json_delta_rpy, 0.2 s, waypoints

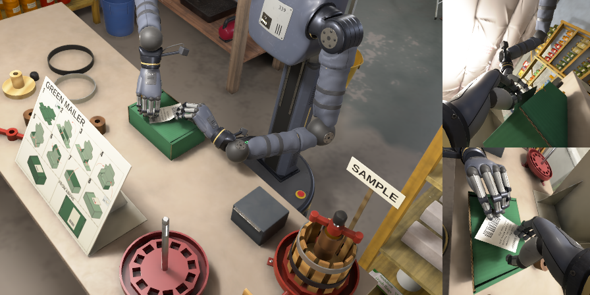R 539 -61 102, -8 -16 -98, 54 82 -18, 52, tips 15 14 124, 20 81 126, 4 80 125, -12 81 122, -27 82 109. L 482 15 100, 42 -83 -37, 5 42 -91, 0, tips 15 -43 124, 22 -53 126, 3 -54 125, -12 -48 122, -28 -50 110. Base. Camera 1146 917 1140, -47 -50 -73, -79 61 10

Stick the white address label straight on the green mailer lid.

{"right": {"position": {"x": 11.5, "y": -20.9, "z": -2.4}, "rotation": {"roll": 5.8, "pitch": -4.2, "yaw": -0.7}, "grip": 0.53, "thumb": {"thumb_x": -0.1, "thumb_y": 0.5, "thumb_z": 0.0}, "index": {"index_x": 0.2, "index_y": -1.0, "index_z": -0.1}, "middle": {"middle_x": 0.0, "middle_y": 0.1, "middle_z": 0.0}, "ring": {"ring_x": 0.0, "ring_y": -0.8, "ring_z": 0.0}, "little": {"little_x": -0.1, "little_y": 0.0, "little_z": 0.0}}, "left": {"position": {"x": -0.7, "y": -0.8, "z": 0.2}, "thumb": {"thumb_x": 2.7, "thumb_y": -20.1, "thumb_z": -9.0}, "index": {"index_x": -1.6, "index_y": 14.0, "index_z": -5.9}, "middle": {"middle_x": 1.0, "middle_y": 8.0, "middle_z": -4.0}, "ring": {"ring_x": 0.0, "ring_y": -0.4, "ring_z": 0.0}, "little": {"little_x": 0.0, "little_y": 0.1, "little_z": 0.0}}}
